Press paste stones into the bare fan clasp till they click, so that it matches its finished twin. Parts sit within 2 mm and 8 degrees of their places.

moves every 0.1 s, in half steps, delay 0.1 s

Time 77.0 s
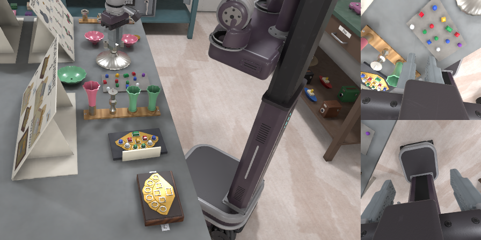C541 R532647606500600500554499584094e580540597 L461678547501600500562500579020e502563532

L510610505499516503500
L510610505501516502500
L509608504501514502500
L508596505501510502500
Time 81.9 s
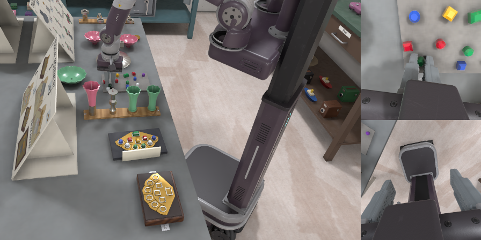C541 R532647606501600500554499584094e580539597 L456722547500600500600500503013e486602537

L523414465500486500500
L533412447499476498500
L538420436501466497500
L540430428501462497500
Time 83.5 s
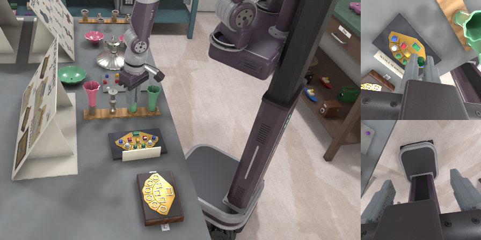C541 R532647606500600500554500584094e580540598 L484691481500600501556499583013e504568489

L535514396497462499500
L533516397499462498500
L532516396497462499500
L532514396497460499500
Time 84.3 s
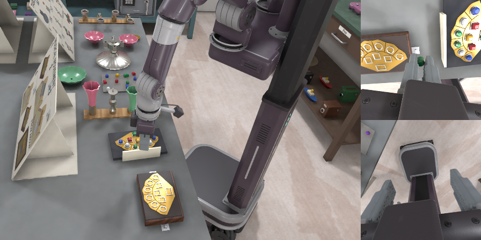C541 R533647606500600500554500584094e580540598 L497698437500600501502499600013e516578461

L527530403498468501500
L522540421497480499500
L517544443497490499500
L510540470497496499500
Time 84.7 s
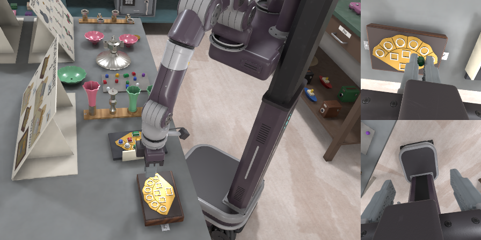C541 R533647606500600500554500584094e580540598 L502705417500600501480499598013e522589450

L505528492
L501514502
hold
hold
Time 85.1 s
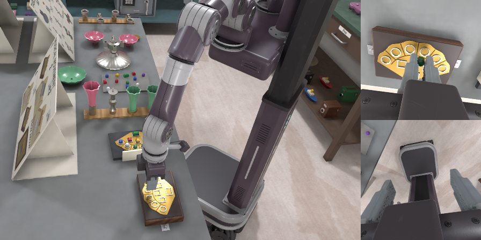C541 R533647606500600500554499584094e580540598 L504711414500600500479500598013e522596447

hold
hold
hold
L500498500
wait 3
L495510508
L491520512
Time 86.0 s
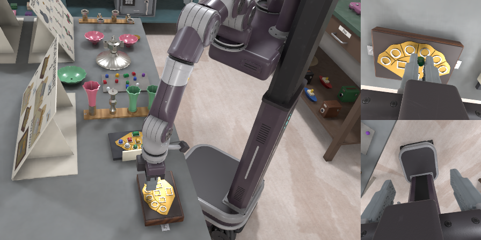C541 R533647606500600500554499584094e580540598 L503711413500600500479500598013e522596447

L492520510
L499514506
L501508502
L503506501
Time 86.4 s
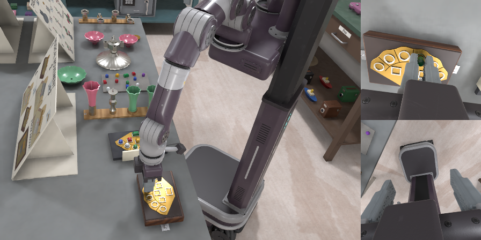C541 R533647606500600500554499584094e580540598 L502716415500600500479500598013e521599448

L501504502
L501504502
hold
hold
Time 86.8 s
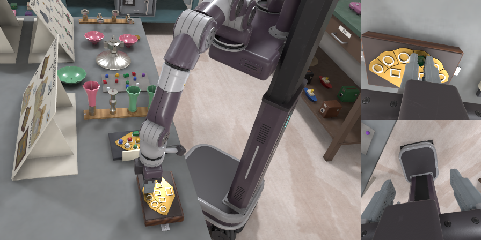C541 R533647606500600500554499584094e580540598 L502717415500600500479500598013e520600447

L501506502
L501510502
L501512502
L501514502
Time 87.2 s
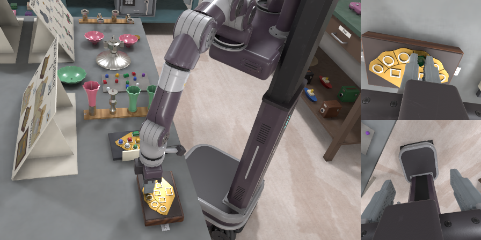C541 R533647606500600500554500584094e580539598 L502717415500600500479500598013e520601447

L501514502
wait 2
L501506502
L501502502
L501498502
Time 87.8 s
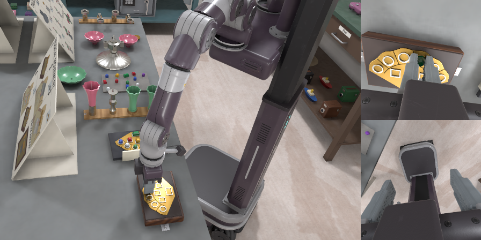C541 R533647606500600500554500584094e580540598 L502717415500600500479500598013e520601447

L501494502
hold
hold
L501494502500498500510
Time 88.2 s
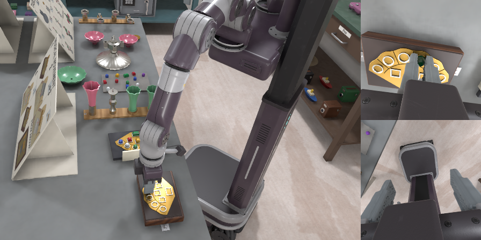C541 R533647606500600500554499584094e580540598 L502717415500600500479500598013e521601447

L501494502500498500505
hold
hold
L499488503
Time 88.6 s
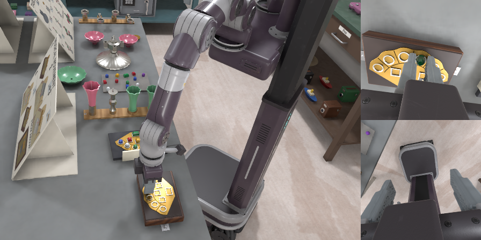C541 R533647606500600500554499584094e580539598 L502716415500600500478500597018e521600447

L500468504
L495452522
L487444552
L479448576500502500503
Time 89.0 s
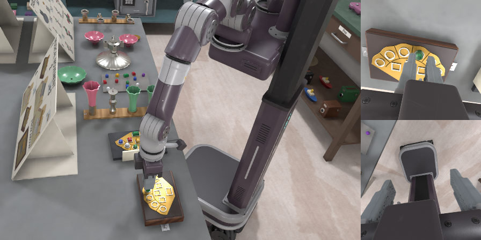C541 R533647606500600501554499584094e580540598 L501711417500600500478500597018e520594449

L475458593
L472468599
L471474602503500501500
L471478605
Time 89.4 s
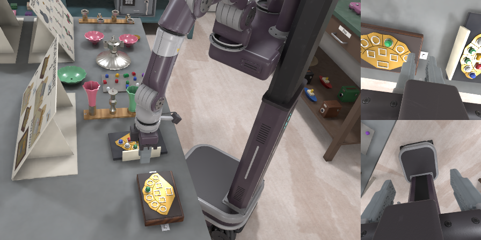C541 R533647606500600500554499584094e580540598 L496702435500600499478501598021e515582460

L471478605
L471476605
L468476604
L468478604
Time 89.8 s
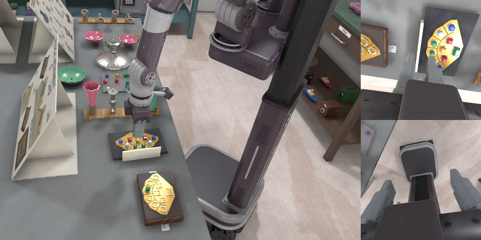C541 R533647606501600501554499584094e580540598 L490697457500600499478501598021e509574473

L468478604
L468478604
L468478604
L468480604
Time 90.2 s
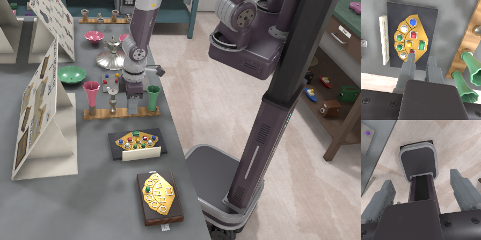C541 R532647606501600501554499584094e580540598 L482692478500600499478501598021e504569489

L466482605
L466486605
L465490604
L463498605
